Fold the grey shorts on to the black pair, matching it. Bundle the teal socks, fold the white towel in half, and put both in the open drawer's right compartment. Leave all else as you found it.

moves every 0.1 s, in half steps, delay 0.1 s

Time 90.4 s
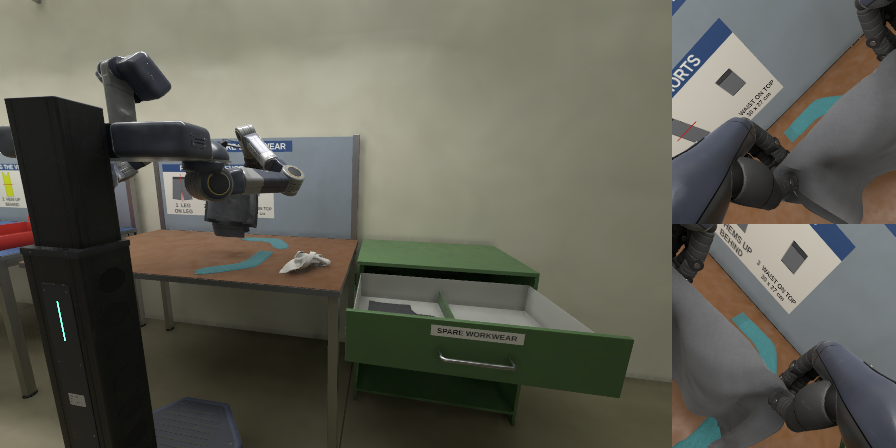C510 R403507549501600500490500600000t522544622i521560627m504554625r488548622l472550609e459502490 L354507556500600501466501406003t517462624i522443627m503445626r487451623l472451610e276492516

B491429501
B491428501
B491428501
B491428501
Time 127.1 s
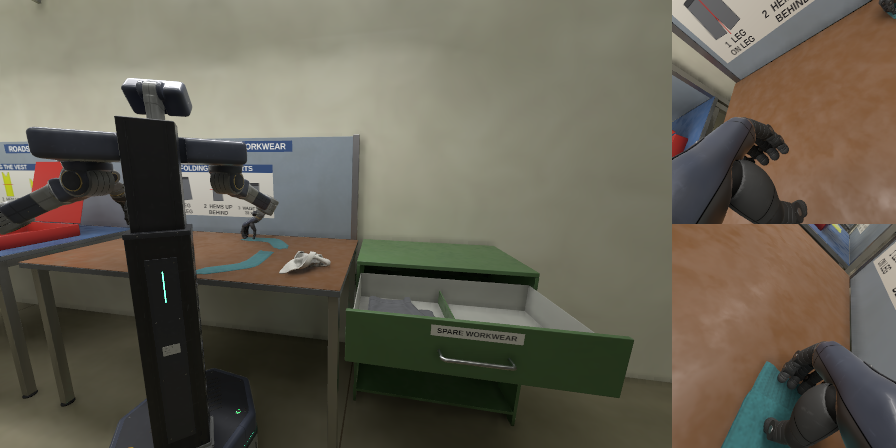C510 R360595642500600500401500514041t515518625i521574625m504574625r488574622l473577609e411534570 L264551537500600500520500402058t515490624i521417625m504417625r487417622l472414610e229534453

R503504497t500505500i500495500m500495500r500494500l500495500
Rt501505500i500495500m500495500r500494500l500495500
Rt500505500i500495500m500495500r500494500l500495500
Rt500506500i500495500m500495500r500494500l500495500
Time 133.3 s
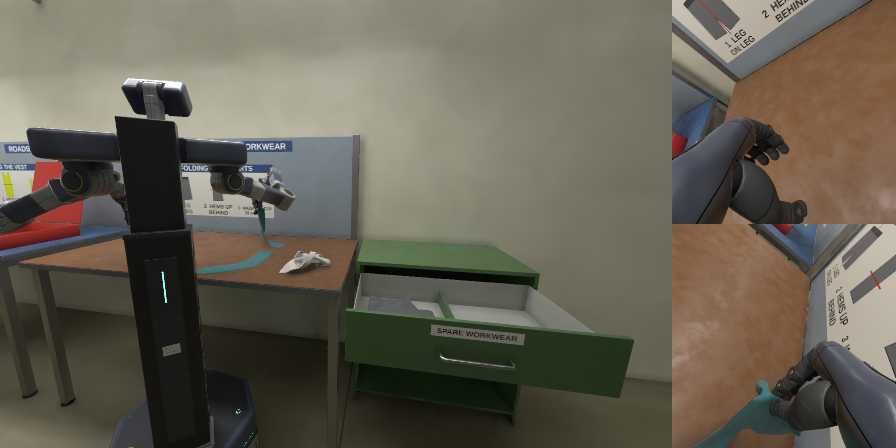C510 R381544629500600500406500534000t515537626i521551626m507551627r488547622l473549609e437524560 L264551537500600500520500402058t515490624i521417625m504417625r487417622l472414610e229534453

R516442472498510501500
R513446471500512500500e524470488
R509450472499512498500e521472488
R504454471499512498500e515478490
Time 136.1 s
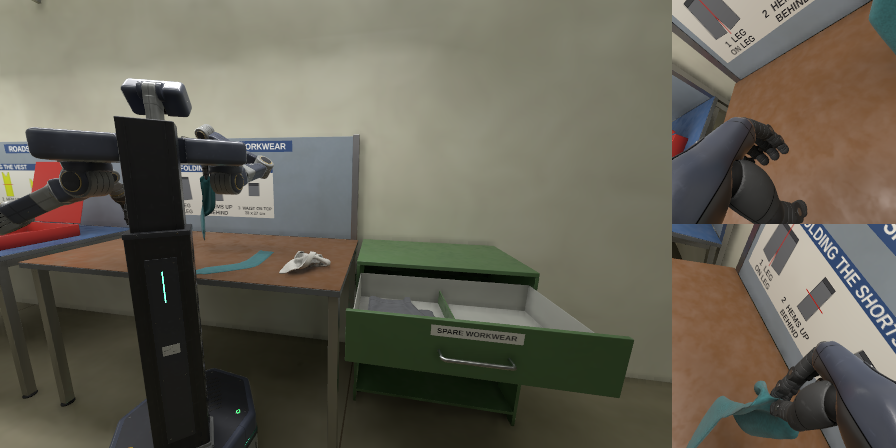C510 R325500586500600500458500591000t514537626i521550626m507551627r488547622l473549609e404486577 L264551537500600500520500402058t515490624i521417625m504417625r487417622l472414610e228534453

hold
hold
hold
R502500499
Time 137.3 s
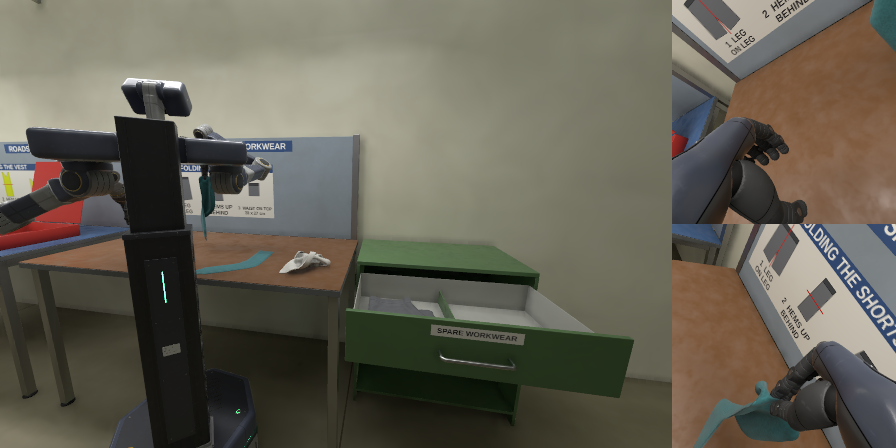C510 R325500587500600500458500591000t514537626i521550626m507551627r488547622l473549609e400491578 L264551537500600500520500402058t515490624i521417625m504417625r487417622l472414610e229534453

hold
hold
B499502496
B495507488
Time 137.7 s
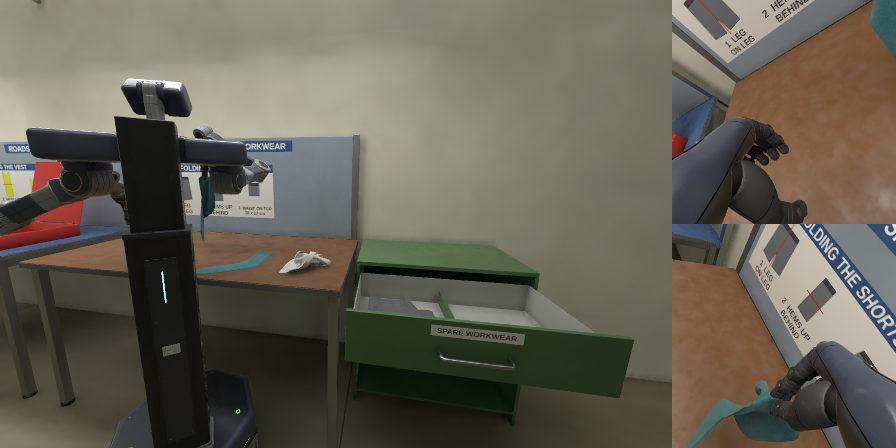C510 R325500587500600500458500591000t514537626i521550626m507551627r488547622l473549609e400492578 L264551537500600500520500402058t515490624i521417625m504417625r487417622l472414610e228534453

B491513477
B486519467
B483525457
B480531448
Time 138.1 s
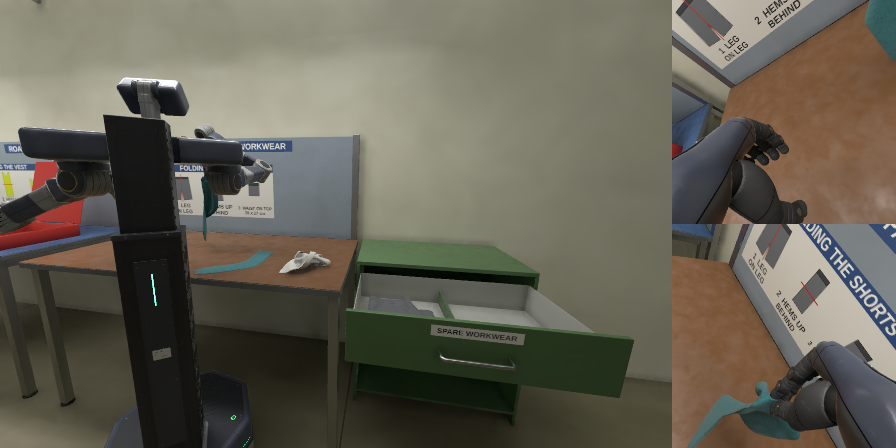C510 R332500582500600500466500594000t514537625i521550626m507551627r488547622l473549609e407492564 L267551537500600500512500401058t515490624i521417625m504417625r487417622l472414610e223534457

B477536440
B475539434
B474542429
B473544425
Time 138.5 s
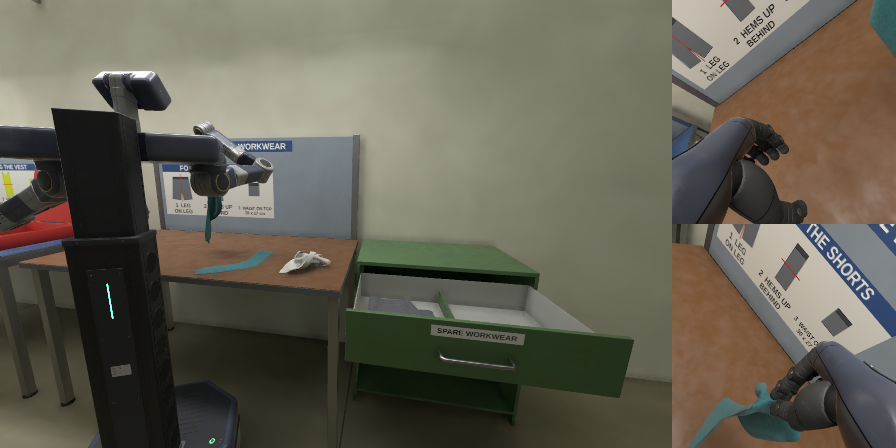C510 R343500569500600500482500598000t514537625i521550626m507551627r488547622l473549609e413492543 L271551536500600500496500400058t515490624i521417625m504417625r487417622l472414610e216534464

B472545423
B472545423
B472545424
B473543426
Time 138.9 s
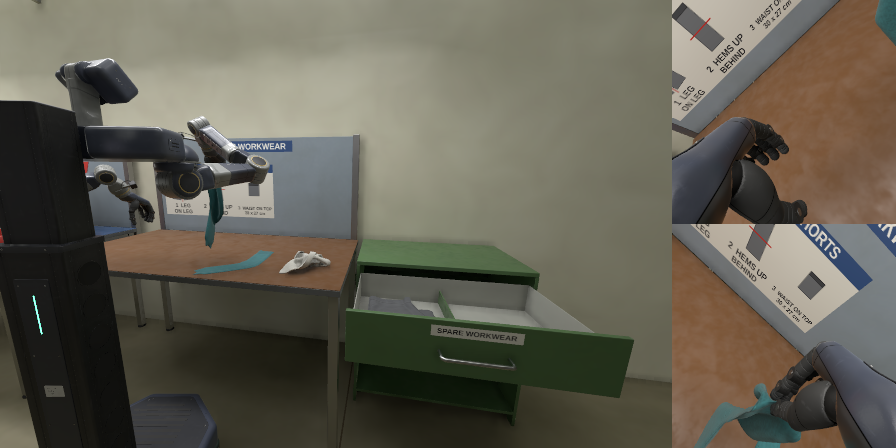C510 R356500546500600500508500600000t514537625i521550626m507551627r488547622l473549609e417492498 L278550533500600500470500405058t515490624i521417625m504417625r487417622l472414610e205534480

B475540431
B477537437
B479533444
B481528451
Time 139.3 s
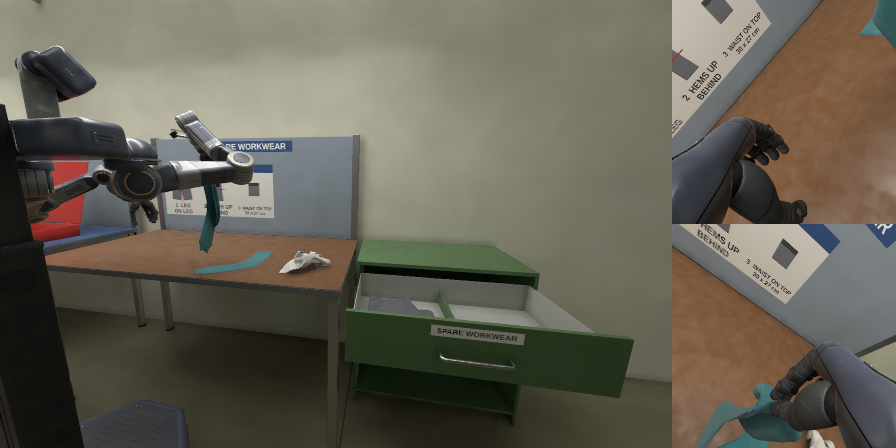C510 R361500529500600500527500596000t514537625i521550626m507551627r488547622l473549609e413492475 L282551530500600500453500412058t515490624i521417625m504417625r487417622l472414610e202534489

B485522461
B489516471
B493510482
B496505492
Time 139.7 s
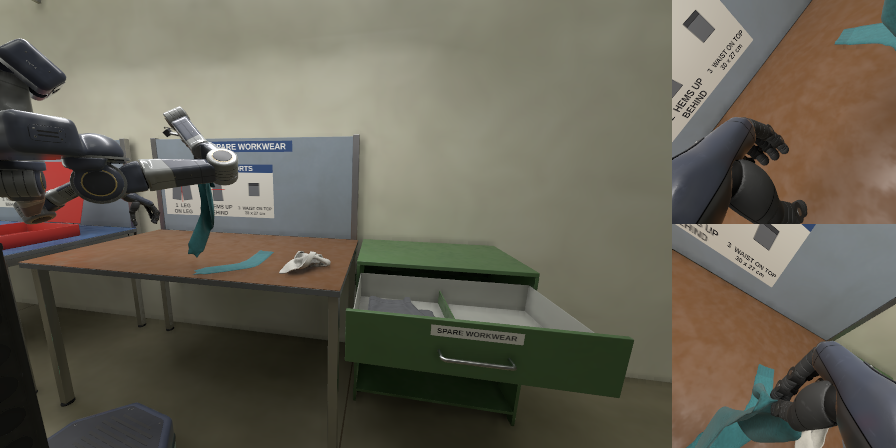C510 R363500516500600500539500592000t513537625i521550626m507551627r488547622l473549609e408492454 L285551527500600500441500419058t515490624i521417625m504417625r487417622l472414610e200534498

hold
hold
hold
hold
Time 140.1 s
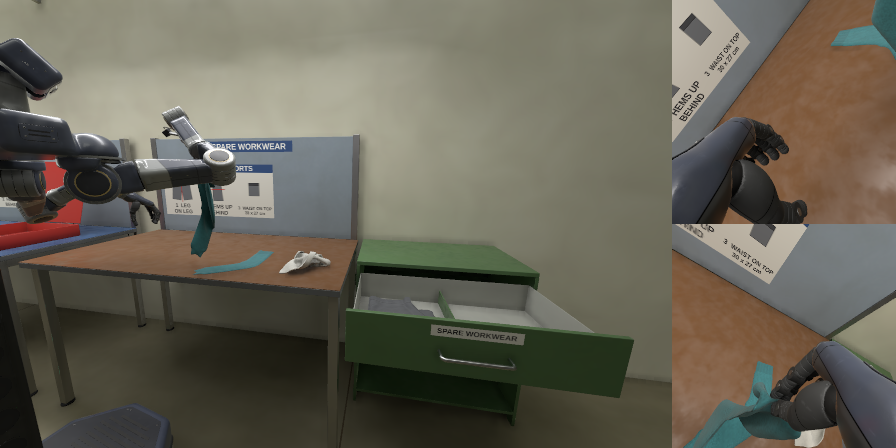C510 R363500515500600500540500592000t513537625i521550626m507551627r488547622l473549609e407492454 L285551527500600500441500419058t515490624i521417625m504417625r487417622l472414610e200534498

hold
hold
hold
hold
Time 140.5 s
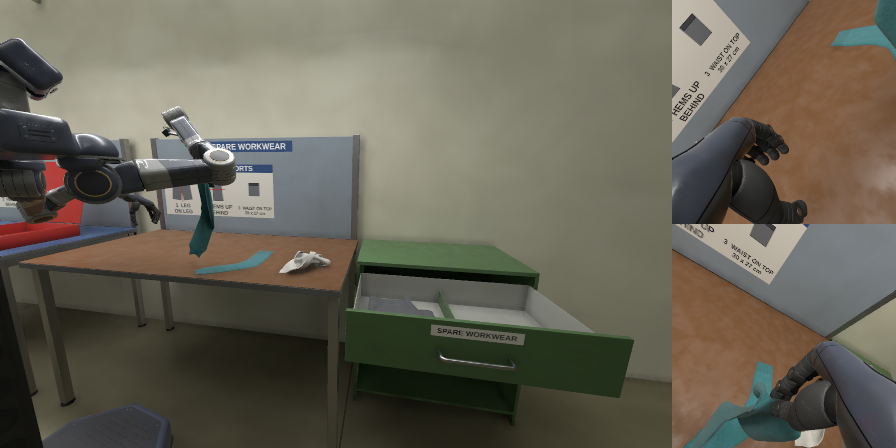C510 R363500515500600500540500592000t513537625i521550626m507551627r488547622l473549609e407492454 L285551527500600500441500419058t515490624i521417625m504417625r487417622l472414610e200534498

hold
hold
hold
hold
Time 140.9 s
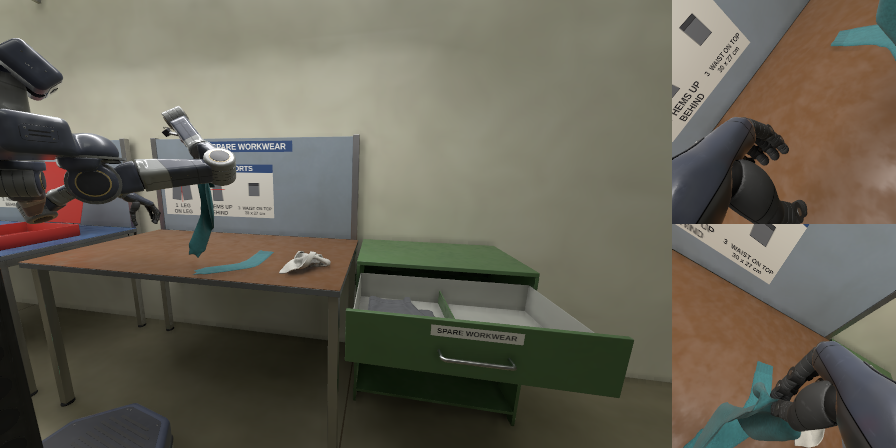C510 R363500515500600500540500592000t513537625i521550626m507551627r488547622l473549609e407492454 L285551527500600500441500419058t515490624i521417625m504417625r487417622l472414610e200534498

hold
hold
hold
hold
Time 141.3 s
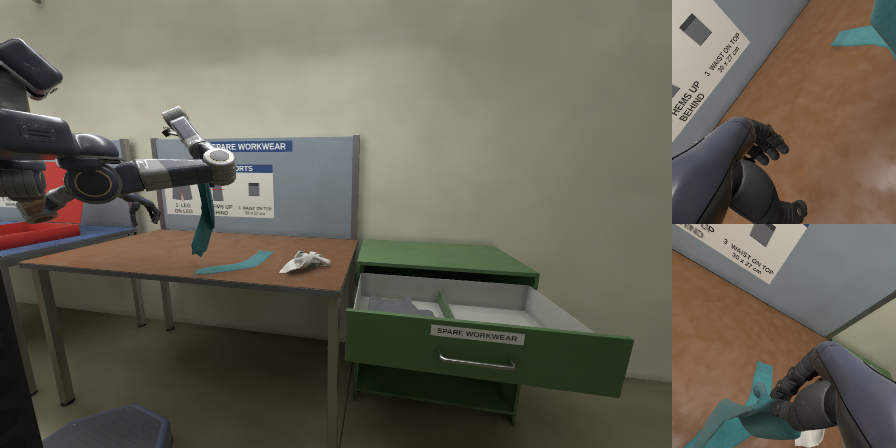C510 R363500515500600500540500592000t513537625i521550626m507551627r488547622l473549609e407492454 L285551527500600500441500419058t515490624i521417625m504417625r487417622l472414610e200534498

hold
hold
hold
hold
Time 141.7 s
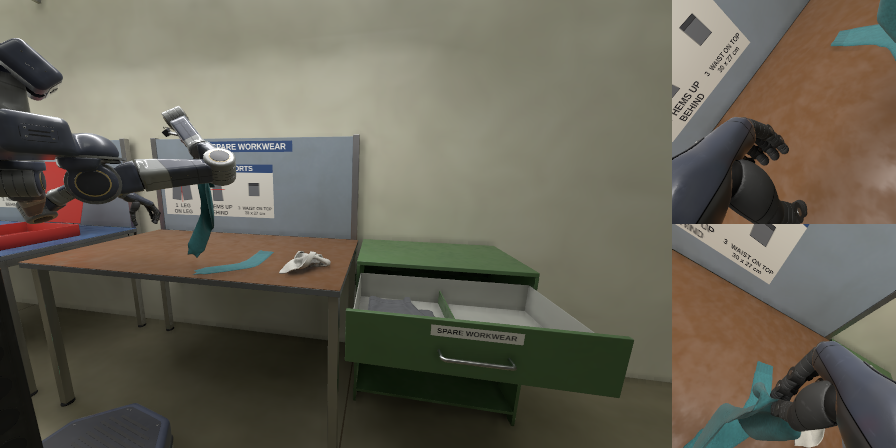C510 R363500515500600500540500592000t513537625i521550626m507551627r488547622l473549609e407492454 L285551527500600500441500419058t515490624i521417625m504417625r487417622l472414610e200534498

hold
hold
hold
hold
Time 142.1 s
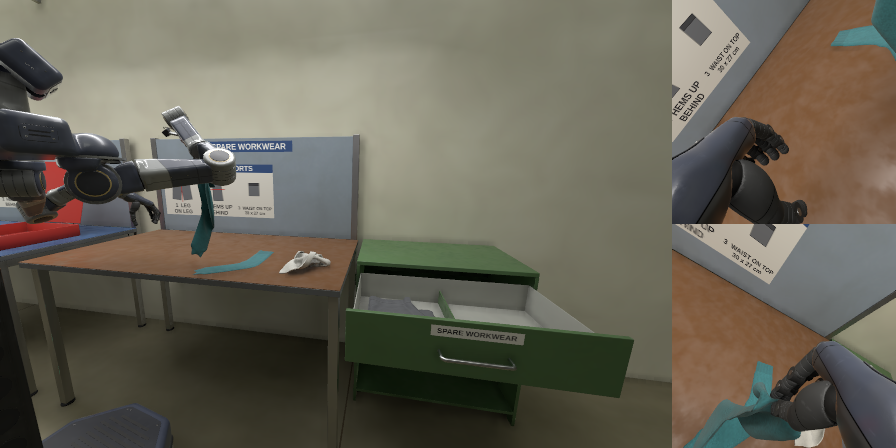C510 R363500515500600500540500592000t513537625i521550626m507551627r488547622l473549609e407492454 L285551527500600500441500419058t515490624i521417625m504417625r487417622l472414610e200534498

hold
R500500497 L500496497
Re502498499 L500488497e501490502
R500500497e504494499 L500482497e500482500
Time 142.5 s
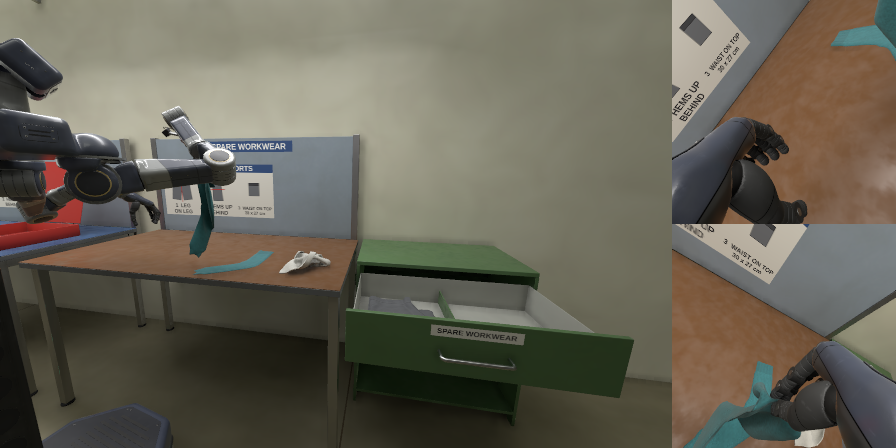C510 R363500515500600500540500592000t513537625i521550626m507551627r488547622l473549609e407492454 L285550527500600500441500419058t515490624i521417625m504417625r487417622l472414610e200534498

Re506494498 L499476498e500476500
Re506492498 L499472498e500472500
Re506490495 L499466498e501466502
Re506490495 L500462497e501464502
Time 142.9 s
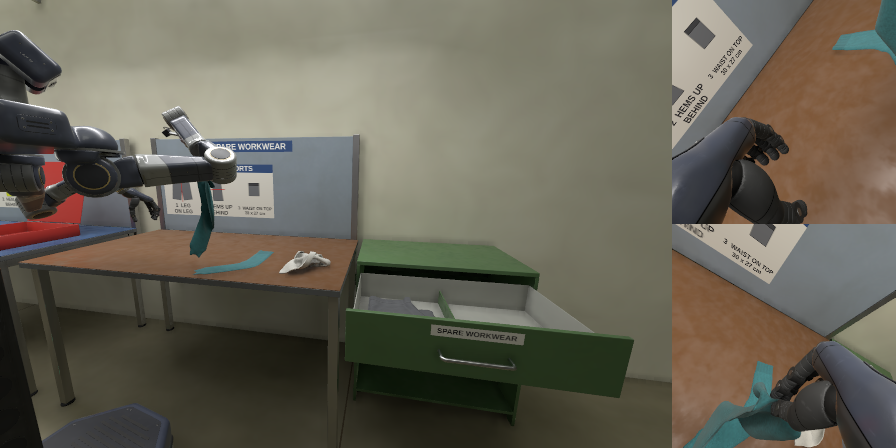C510 R363500515500600500540500592000t513537625i521550626m507551627r488547622l473549609e409489453 L285544527500600500441500419058t515490624i521417625m504417625r487417622l472414610e200527498

Re506488495 L500460497e503462500
Re506486495 L500460497e502460499
Re505486493 L500460497e500460500
Re505486493 L500462497e501462502
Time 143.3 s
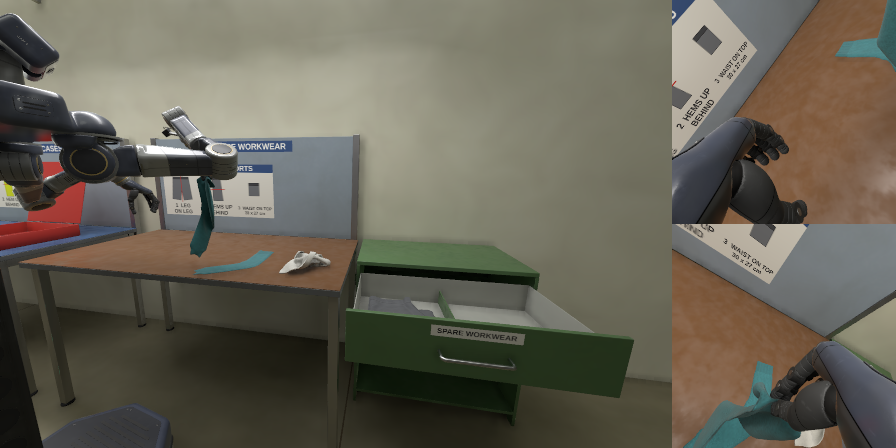C510 R363500515500600500540500592000t513537625i521550626m507551627r488547622l473549609e410486452 L285535527500600500441500419058t515490624i521417625m504417625r487417622l472414610e200518498

Re505488493 L500464497e501466502
Re503488495 L499468498e500470500
Re502490496 L499472498e500474500
Re500492497 L500480497e501480502
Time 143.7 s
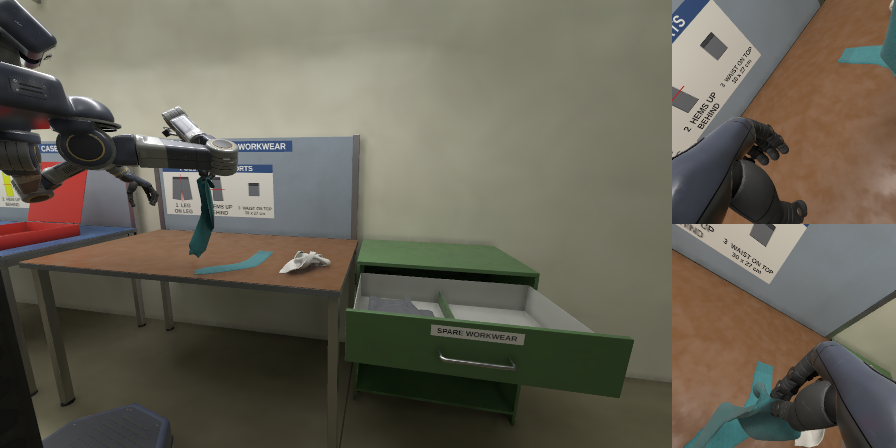C510 R363500515500600500540500592000t513537625i521550626m507551627r488547622l473549609e411484450 L285529527500600500441500419058t515490624i521417625m504417625r487417622l472414610e200512498

R500496497e502494499 L500486497e501486502
Le503494500
R499498498 L499496498
hold
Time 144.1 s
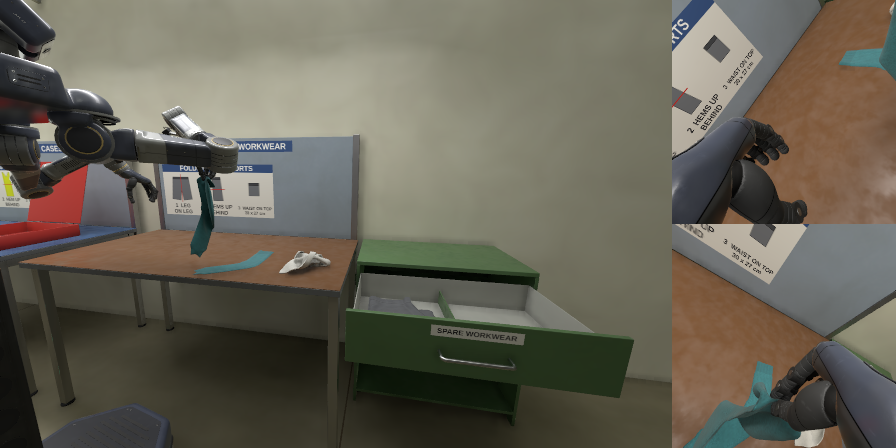C510 R363500515500600500540500592000t513537625i521550626m507551627r488547622l473549609e411483450 L285526527500600500441500419058t515490624i521417625m504417625r487417622l472414610e200509498

hold
hold
R501498494497502497500
R501500492498504494500e502474499
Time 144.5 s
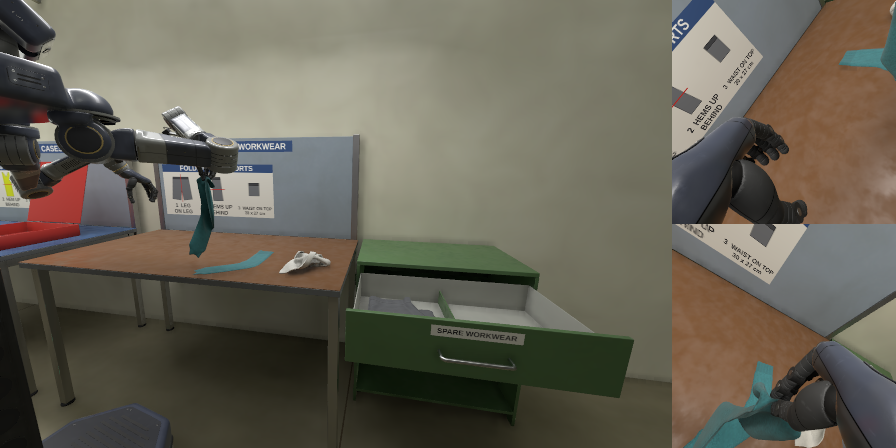C510 R363500515500600500540500592000t513537625i521550626m507551627r488547622l473549609e411483450 L285526527500600500441500419058t515490624i521417625m504417625r487417622l472414610e200509498

R501504489495506491500
R503504487493506488500e498468504
R503504487493508488500e494464508
R503504487493508488500e494460505
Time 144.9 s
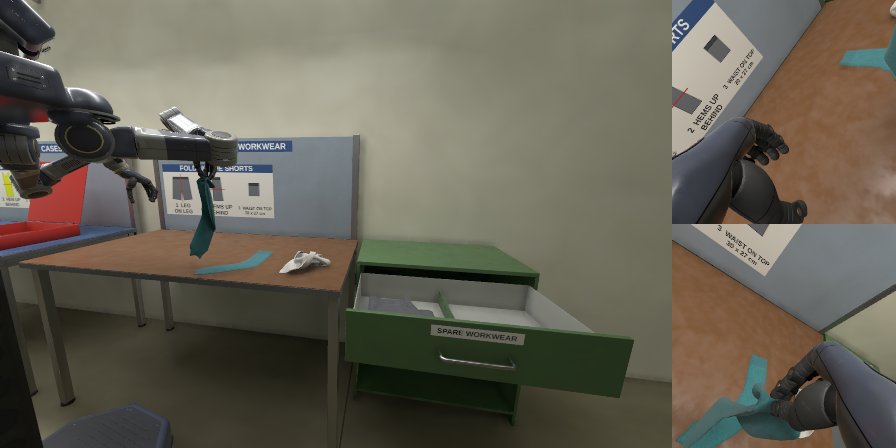C510 R364501513506600496543501590000t513537625i521550626m507551627r488547622l473549609e411477450 L285526527500600500441500419058t515490624i521417625m504417625r487417622l472414610e200509498

R500504487494508487500e491460508
R501504486494508487500e489466509
R501502486493506488500e489468509
R503504487493506488500e488470510
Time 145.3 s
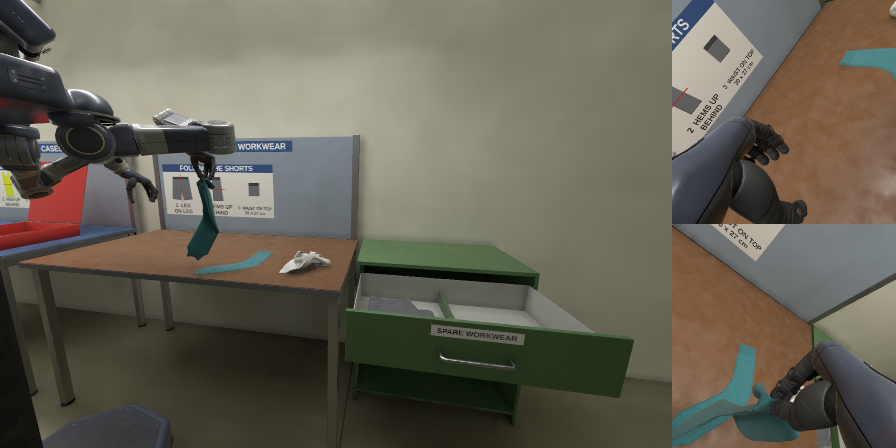C510 R365502510517598489550501587000t513537625i521550626m507551627r488547622l473549609e408466452 L285526527500600500441500419058t515490624i521417625m504417625r487417622l472414610e200509498

R503506487493508488500e486472511
R503504487493508488500e485470510
R503504487493508488500e482466510
R503504487493508488500e485472510
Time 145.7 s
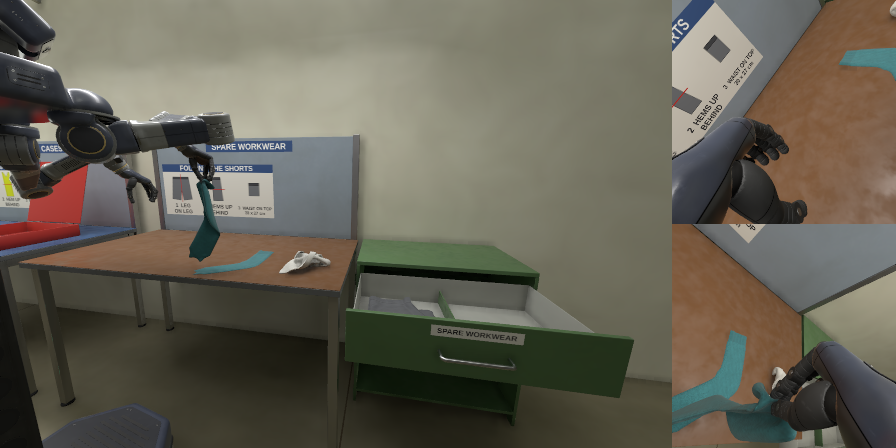C510 R366504508525595483555501584000t513537625i521550626m507551627r488547622l473549609e405460454 L285526527500600500441500419058t515490624i521417625m504417625r487417622l472414610e200509498

R501502489495506491500e488478507
R501502492498504494500e490478503
R501500494499502496500
hold
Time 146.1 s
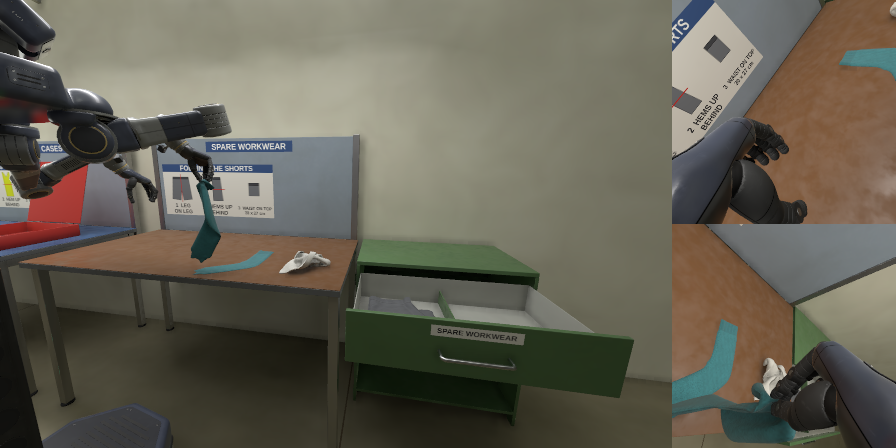C510 R366504506530593478558500581000t513537625i521550626m507552627r488547622l473549609e403455455 L285526527500600500441500419058t515490624i521417625m504417625r487417622l472414610e200509498

hold
hold
hold
hold
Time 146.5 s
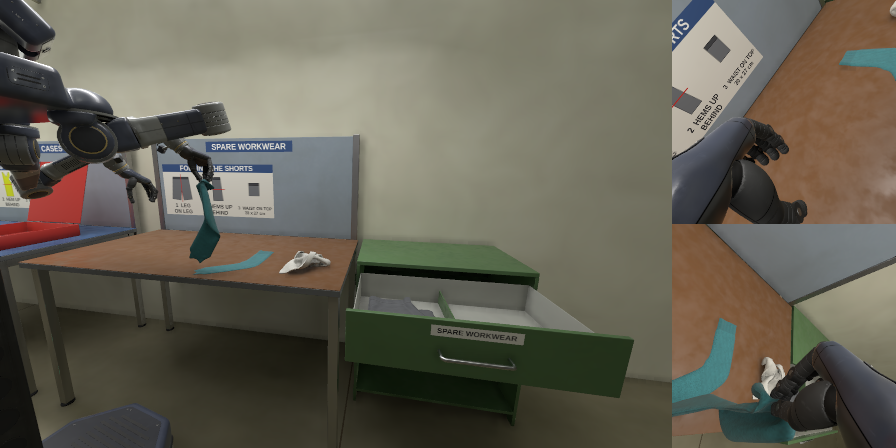C510 R366504506531593478558500581000t513537625i521550626m507552627r488547622l473549609e403455455 L285526527500600500441500419058t515490624i521417625m504417625r487417622l472414610e200509498

hold
hold
hold
hold
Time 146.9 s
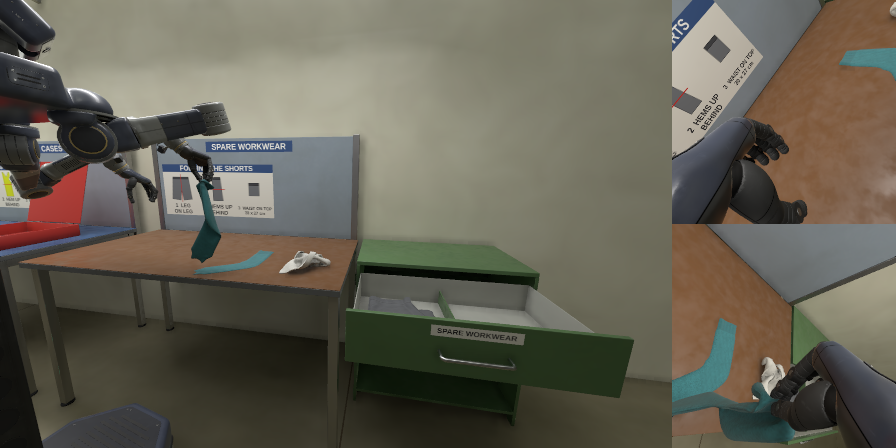C510 R366504506531593478558500581000t513537625i521550626m507552627r488547622l473549609e403455455 L285526527500600500441500419058t515490624i521417625m504417625r487417622l472414610e200509498

hold
hold
hold
hold
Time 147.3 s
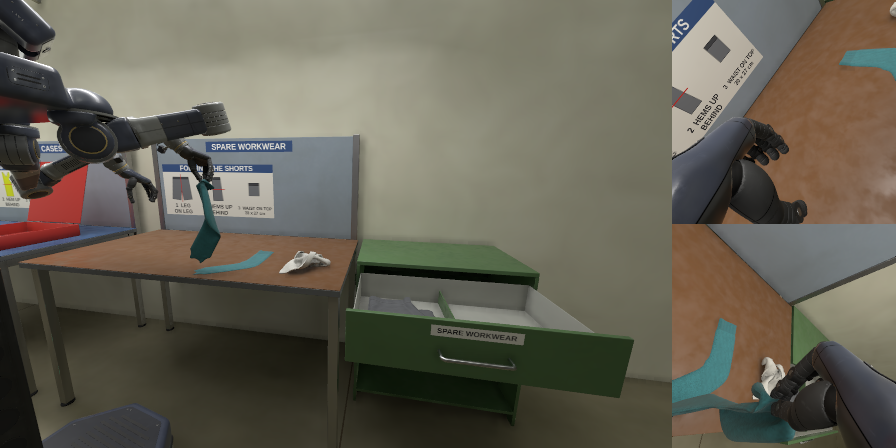C510 R366504506531593478558500582000t513537625i521550626m507552627r488547622l473549609e403455455 L285526527500600500441500419058t515490624i521417625m504417625r487417622l472414610e200509498

hold
hold
hold
hold
hold
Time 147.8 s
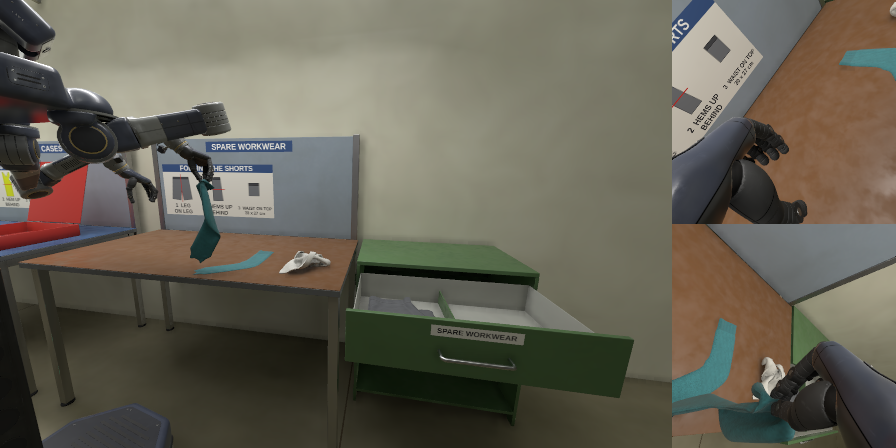C510 R366504506531593478558500582000t513537625i521550626m507552627r488547622l473549609e403455455 L285526527500600500441500419058t515490624i521417625m504417625r487417622l472414610e200509498

hold
hold
R502506490
R506512485
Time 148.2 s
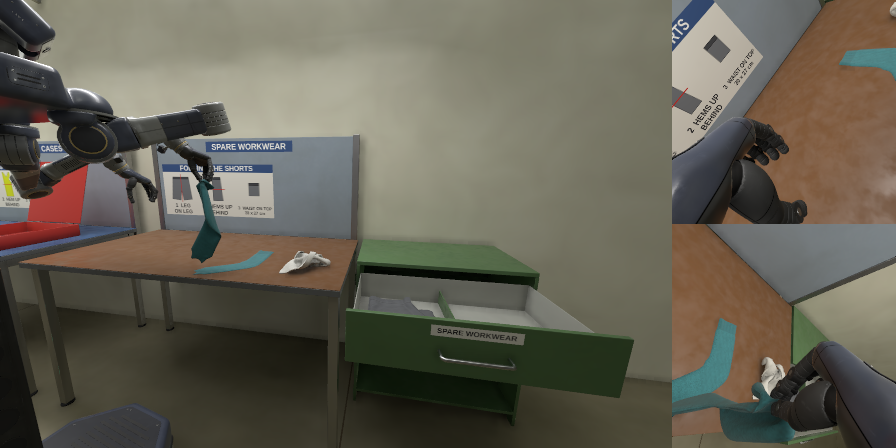C510 R366504506531593479558500582000t513537625i521550626m507552627r488547622l473549609e403455455 L285526527500600500441500419058t515490624i521417625m504417625r487417622l472414610e200509498

R509518480
R511524478
R510526484
R508524491
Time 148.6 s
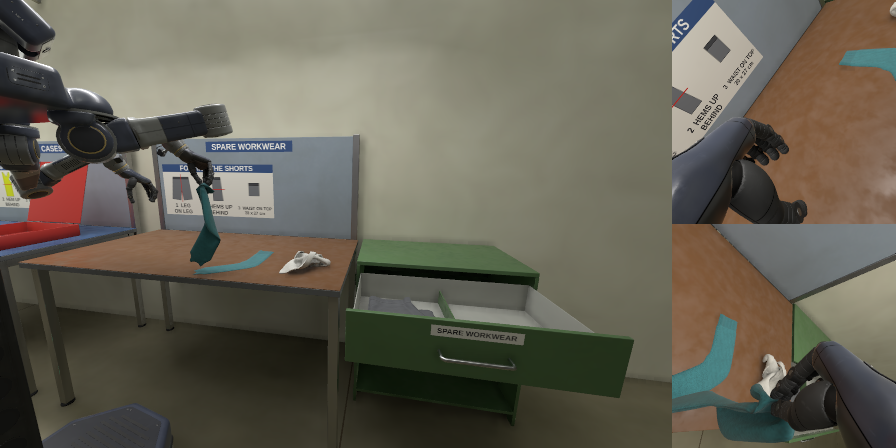C510 R368509502531593478558500582000t513537625i521550626m507552627r488547622l473549609e406458453 L285526527500600500441500419058t515490624i521417625m504417625r487417622l472414610e200509498

R506524498500500503500e504498492
R505526503e502492493
R507524512501498502500e500494497
R507524518e500502503
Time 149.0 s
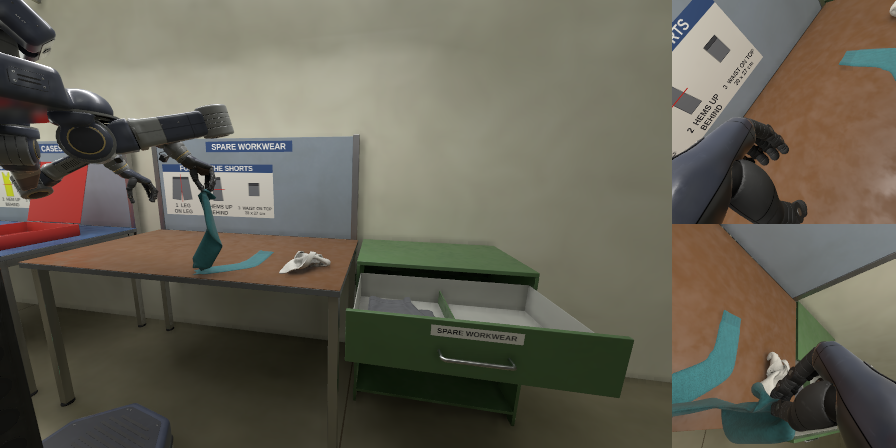C510 R370515503530593478558501582000t513537625i521550626m507552627r488547622l473549609e406458452 L285526527500600500441500419058t515490624i521417625m504417625r487417622l472414610e200509498

R508524519e499508506
R508524519501498502500e501512504
R508524516503496503500
R508524516
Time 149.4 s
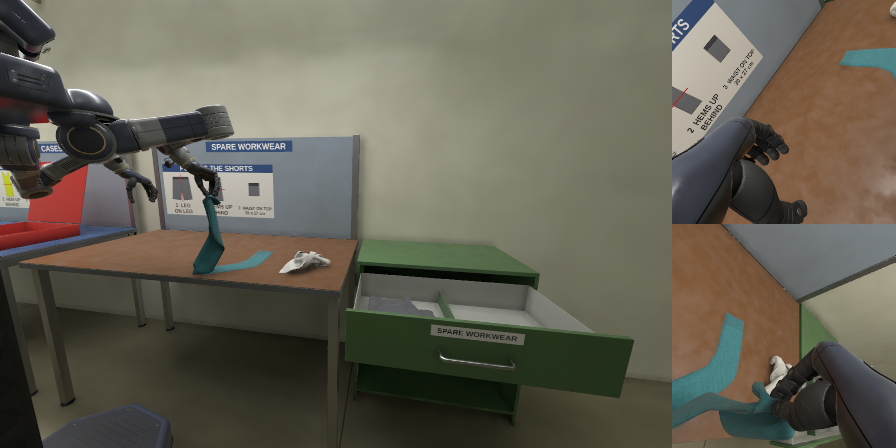C510 R372521508529593479556501583000t513537625i521550626m507552627r488547622l473549609e407460452 L285526527500600500441500419058t515490624i521417625m504417625r487417622l472414610e200509498

R510522515503498503500
R508522516503496503500
R510522515
R511522517503498503500
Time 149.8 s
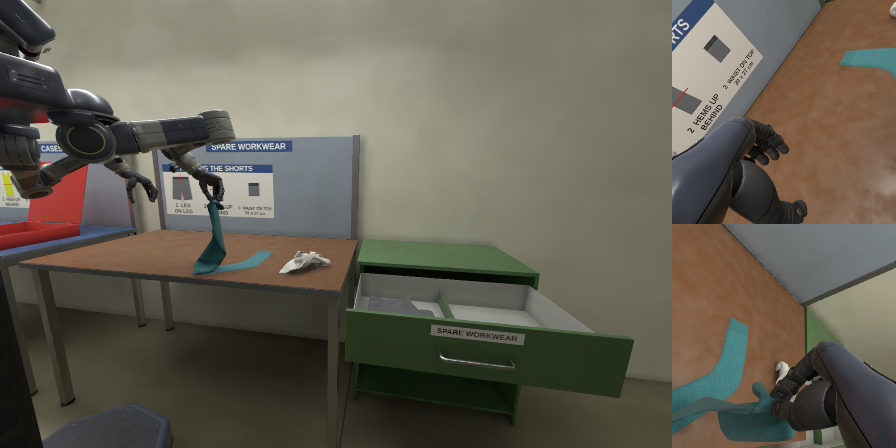C510 R374526512528594481554501584000t513537625i521550626m507552627r488547622l473549609e407464453 L285526527500600500441500419058t515490624i521417625m504417625r487417622l472414610e200509498

R510520518503496503500
R511522517503496503500
R511522517e507528499
R511522517504498502500e506524498
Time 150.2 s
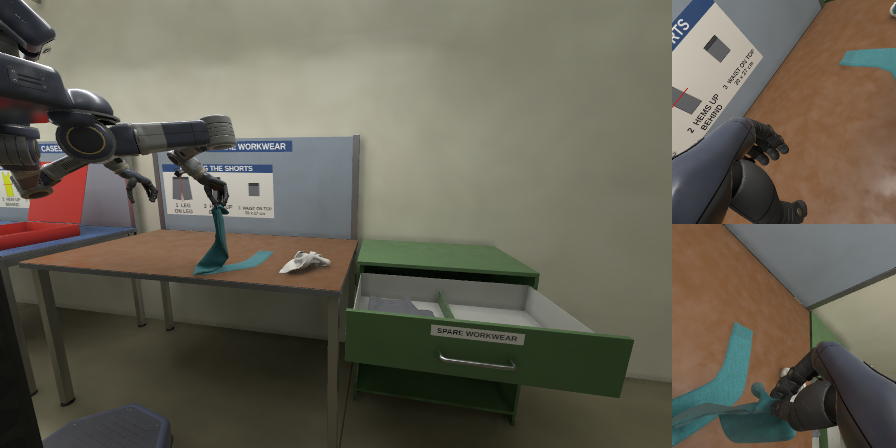C510 R376531516526595483552501585000t513537625i521550626m507552627r488547622l473549609e409468452 L285526527500600500441500419058t515490624i521417625m504417625r487417622l472414610e200509498

R511522517504496502500
R510520515503496503500
R510520515503496503500
R513522516503496503500
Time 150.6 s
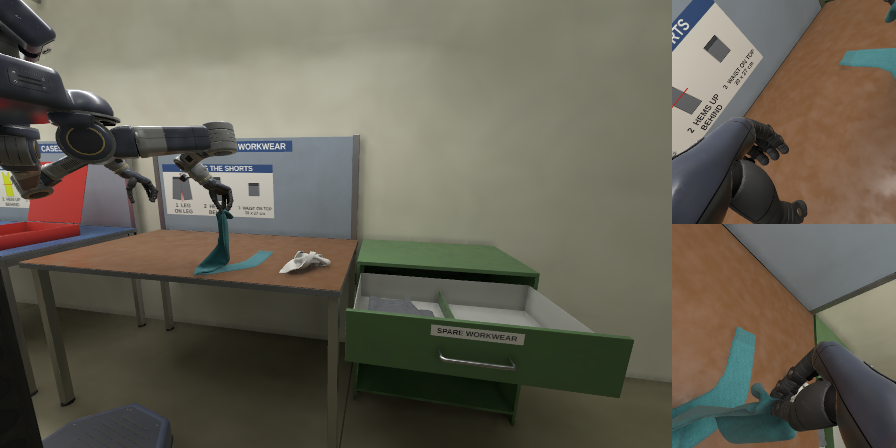C510 R378536521524596486550500587000t513537625i521550626m507552627r488547622l473549609e410472452 L285526527500600500441500419058t515490624i521417625m504417625r487417622l472414610e200510498

R513522516502494506500
R513520516
R511522514503496503500
R511522517504494505500
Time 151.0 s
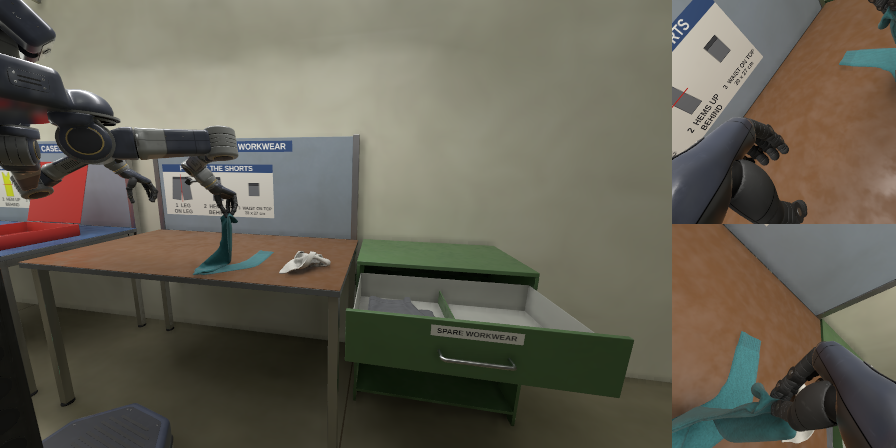C510 R381541525522597487547501588000t513537625i521550626m507551627r488547622l473549609e411476450 L285526527500600500441500419058t515490624i521417625m504417625r487417622l472414610e200510498

R513522516504494505500
R514522514504496505500e503514497
R514520514503496503500e502510499
R514522514503496503500e500512500
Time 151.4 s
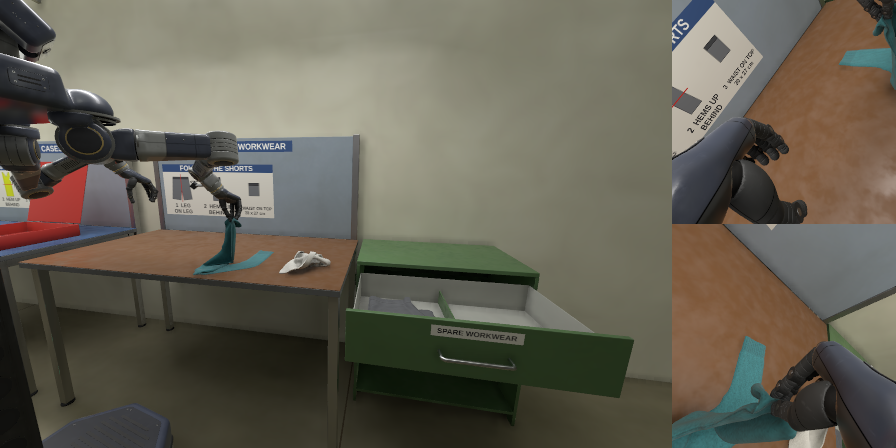C510 R384547529519598490544500590000t513537625i521550626m507551627r488547622l473549609e411479449 L285525527500600500441500419058t515490624i521417625m504417625r487417622l472414610e200509498

R514522514504496505500
R513520516504496505500
R509516511503496503500
R505510506
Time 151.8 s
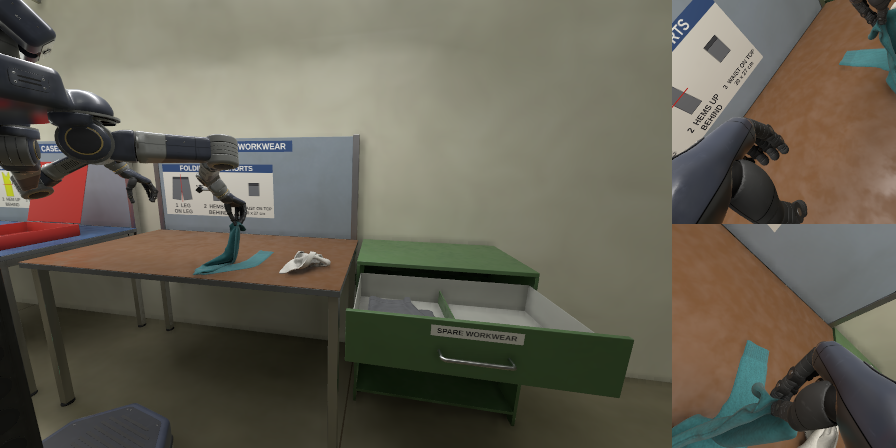C510 R387551532517598492541500591000t513537625i521550626m507551627r488547622l473549609e412481448 L285526527500600500441500419058t515490624i521417625m504417625r487417622l472414610e200510498

R504502502
hold
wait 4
R502500499
R506498501500498500500
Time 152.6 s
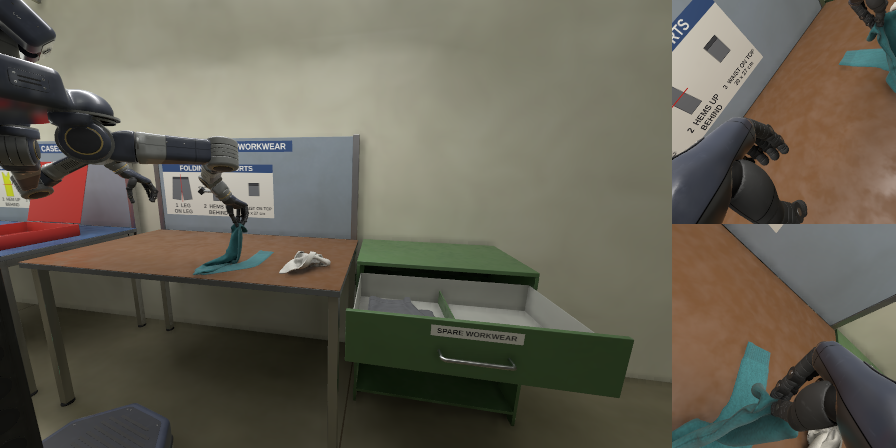C510 R388553533516598493540500592000t513537625i521550626m507551627r488547622l473549609e412483448 L285526527500600500441500419058t515490624i521417625m504417625r487417622l472414610e200510498

R511496501500496500500
R520492502501496502500
R525492503501496502500
R527492501500494500500
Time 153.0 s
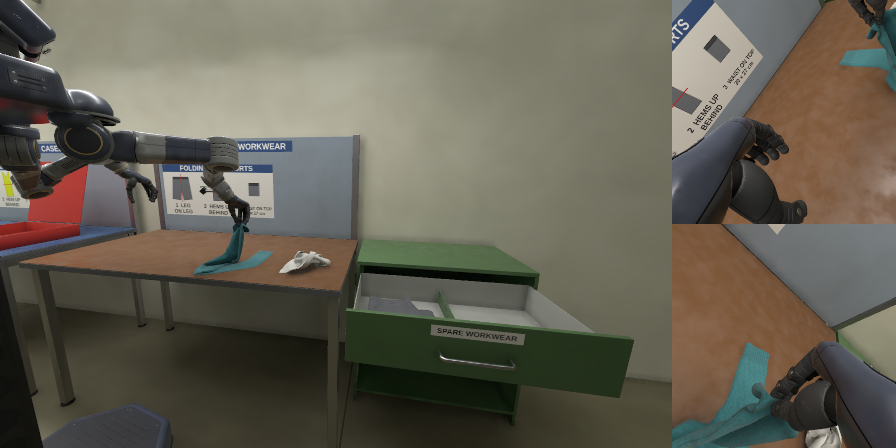C510 R391552534516599494538500593000t513537625i521550626m507551627r488547622l473549609e413482446 L285526527500600500441500419058t515490624i521417625m504417625r487417622l472414610e200510498

R525494503500494500500
R526496500500494500500
R526496500500494500500e504494492
R524496498500494500500e504494492
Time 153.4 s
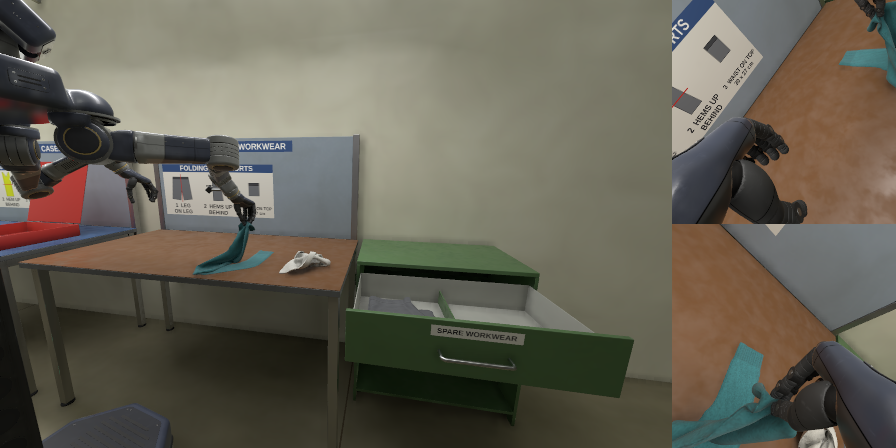C510 R397551535516599494533500594000t513537625i521550626m507551627r488547622l473549609e414481443 L285526527500600500441500419058t515490624i521417625m504417625r487417622l472414610e200509498

R525498495500494500500e506500488
R526500494500494500500e507500484 L500500497
R525498495502494499500e506496488
R525500495502492499500
